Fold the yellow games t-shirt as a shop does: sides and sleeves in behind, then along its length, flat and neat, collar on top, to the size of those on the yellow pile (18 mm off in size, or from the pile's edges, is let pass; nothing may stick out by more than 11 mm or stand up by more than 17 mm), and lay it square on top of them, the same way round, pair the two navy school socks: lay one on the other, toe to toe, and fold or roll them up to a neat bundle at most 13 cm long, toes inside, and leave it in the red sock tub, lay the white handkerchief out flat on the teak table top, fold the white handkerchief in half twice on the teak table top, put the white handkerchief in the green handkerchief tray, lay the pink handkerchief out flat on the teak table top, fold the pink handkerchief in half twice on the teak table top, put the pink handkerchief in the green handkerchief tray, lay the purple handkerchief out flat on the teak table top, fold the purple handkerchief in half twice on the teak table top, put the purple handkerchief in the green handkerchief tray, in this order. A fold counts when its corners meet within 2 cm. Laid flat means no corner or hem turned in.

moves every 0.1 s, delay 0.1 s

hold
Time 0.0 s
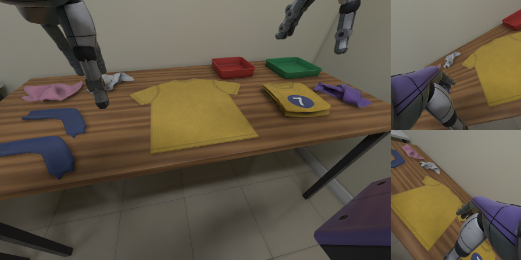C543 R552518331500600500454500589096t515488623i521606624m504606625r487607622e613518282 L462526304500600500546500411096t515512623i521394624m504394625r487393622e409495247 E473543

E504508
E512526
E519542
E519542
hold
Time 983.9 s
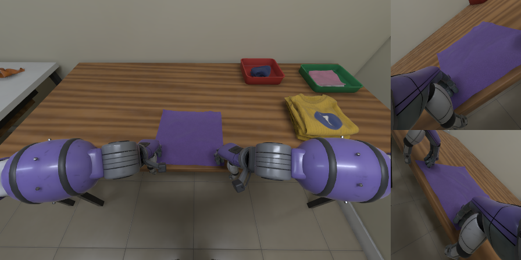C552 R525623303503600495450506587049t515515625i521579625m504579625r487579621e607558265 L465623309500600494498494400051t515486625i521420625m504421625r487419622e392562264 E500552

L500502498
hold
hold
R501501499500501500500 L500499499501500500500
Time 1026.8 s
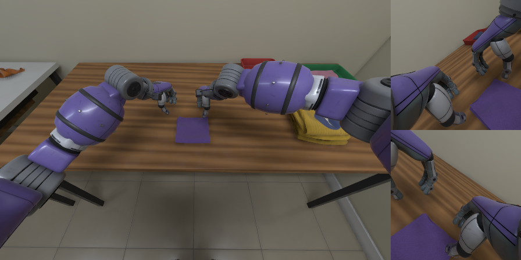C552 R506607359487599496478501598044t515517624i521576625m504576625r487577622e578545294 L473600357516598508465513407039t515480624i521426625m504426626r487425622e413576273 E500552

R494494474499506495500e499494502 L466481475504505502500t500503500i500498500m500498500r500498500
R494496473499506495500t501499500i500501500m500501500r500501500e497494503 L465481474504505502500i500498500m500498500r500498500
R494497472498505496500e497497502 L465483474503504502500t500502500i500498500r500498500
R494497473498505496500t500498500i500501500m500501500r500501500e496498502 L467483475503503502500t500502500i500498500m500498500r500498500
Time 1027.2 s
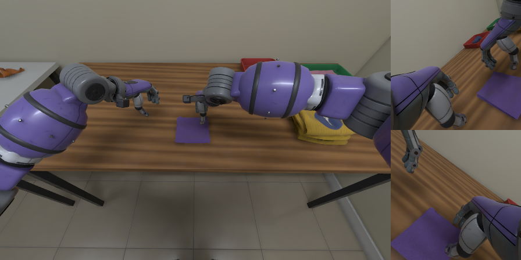C552 R503604347494600495488504599046t515516624i521578625m504578625r487578622e578542295 L458592347513598514458518411045t515483624i521423625m504423626r487423622e398571262 E500552

R494498475499504497500e493499503 L469485477503503501500
R494499477499504497500i500501500m500501500r500501500 L471487479503503501500i500499500m500498500r500498500
R495500480499503497500 L474488481502503501500i500499500r500499500
R496500484499502498500 L480490485501502501500
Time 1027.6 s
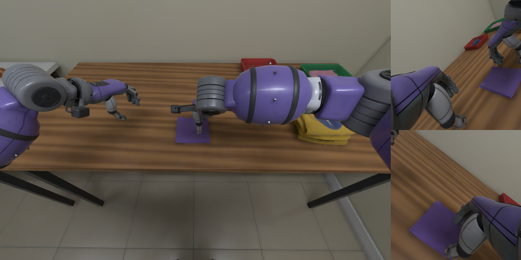C552 R501603336498600494495506600049t515515624i521578625m504579625r487579622e576542296 L444585337512598519453522414048t515485624i521422625m504421626r487421622e385562249 E500552

R498500490499501499500 L488495492
L496499497500501500500
hold
hold
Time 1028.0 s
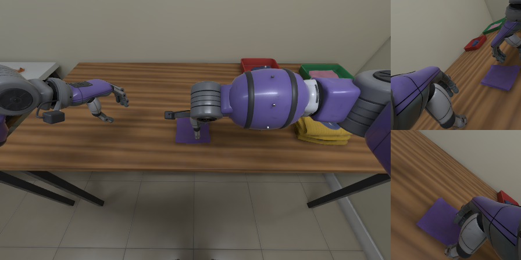C552 R500603332500600494497506600050t515514624i521579625m504579625r487580622e575543296 L439582333511597519451523416049t515485624i521421625m503420626r487420622e380556243 E500552

R497508501
R494516502
R492522503
R491524504500500500500
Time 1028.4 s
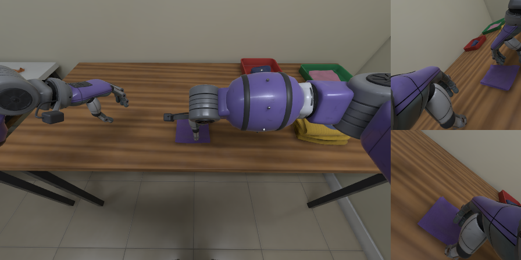C552 R499607332500600493497507600050t515514624i521579625m504579625r487580622e574545296 L439582333511597519451522416049t515485624i521421625m503420626r487420622e380556243 E500552

R493525503e488511501
R495523502
R497520501500501500500
R498516500
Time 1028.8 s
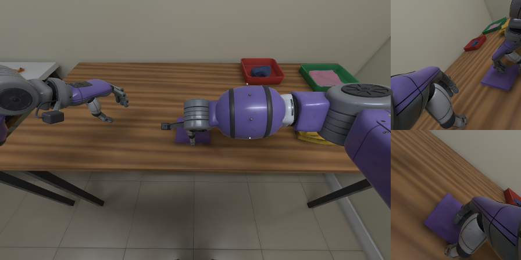C552 R496617334500600493497507600050t515514624i521579625m504579625r487580622e569550297 L439582333511597519451522416049t515485624i521421625m503420626r487420622e380556243 E500552

R499511500500500500500
R501508500
R501504499
R501502496
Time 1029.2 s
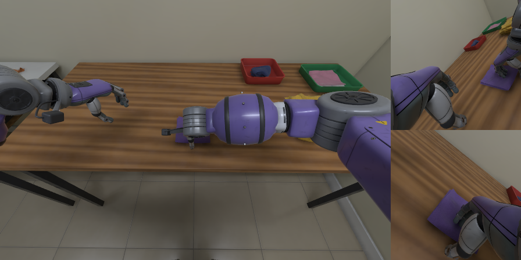C552 R495622334501600493497507600050t515514624i521579625m504579625r487580622e568553296 L439582333511597519451522416049t515485624i521421625m503420626r487420622e380556243 E500552

R501502492
R501502489
R502502486
R502502483499501500500i500500501e503500499
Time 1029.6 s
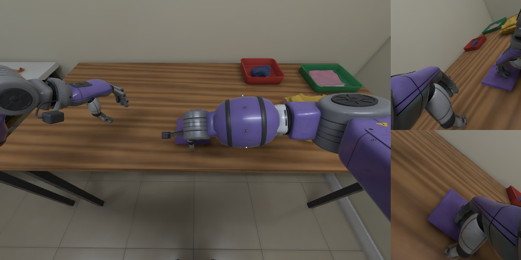C552 R496622331500600493497507600050t515514624i521579625m504580625r487580622e569554295 L439582333512597519451522416049t515485624i521421625m503420626r487420622e380556243 E500552

R502502481
R501502480499501500500
R502502479
R502502479i500498500
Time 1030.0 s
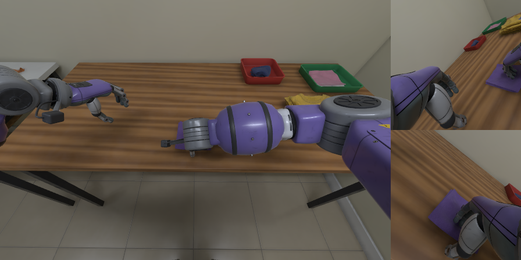C552 R496622324500600494499506600051t515514624i521581626m504580625r487580622e570554295 L439582333512597519451522416049t515485624i521421625m503420626r487420622e380556243 E500552

R502502480499501499500i500497500
R502502482
R501502484499501500500i500497499e500501499
R501502485
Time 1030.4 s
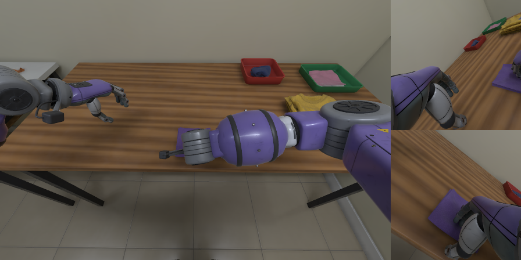C552 R497622316500600494500506600051t515514624i521580626m504580625r487580622e571556294 L439582333512597519451522416049t515485624i521421625m503420626r487420622e380556243 E500552

R501504486505500500500
R502505486511500499500i500499500 L500500500
R501506485514500499500
R501506486515501500500
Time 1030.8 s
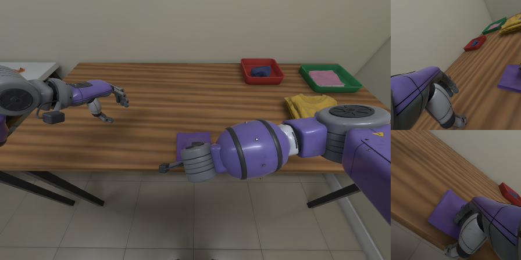C552 R497623311500600502500498600050t515514624i521578625m504580625r487580622e571559293 L439583333512597519451522416049t515485624i521421625m503420626r487420622e380556243 E500552

R501507486516501500500e490514497
R501507487516500500500
R501507488517500500500m500498500
R500508488517500500500i500500501
